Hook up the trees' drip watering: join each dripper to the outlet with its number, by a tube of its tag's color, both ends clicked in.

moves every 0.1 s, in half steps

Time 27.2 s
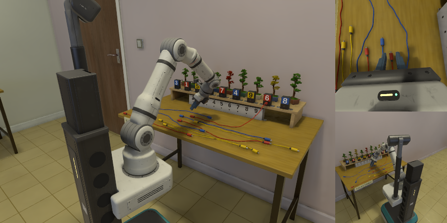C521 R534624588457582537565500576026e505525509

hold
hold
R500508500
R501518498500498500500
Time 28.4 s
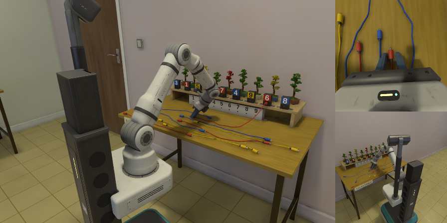C521 R534638587456582536562500578026e510530514

hold
R500500500500500500474
hold
hold
hold
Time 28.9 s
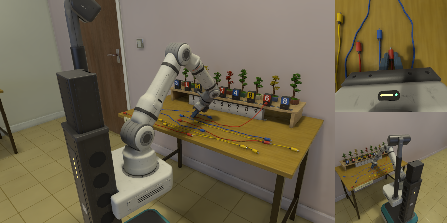C521 R534638587456582536562500578014e510530514

hold
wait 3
R500488500500502500500
R500474500500506500500
R507456499500514500500
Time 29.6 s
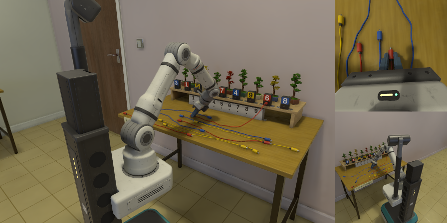C521 R534635587456582536564500577013e509529513

R516448498500522500500
R527458499500530500500
R536476499500536500500
R545490498502538501500
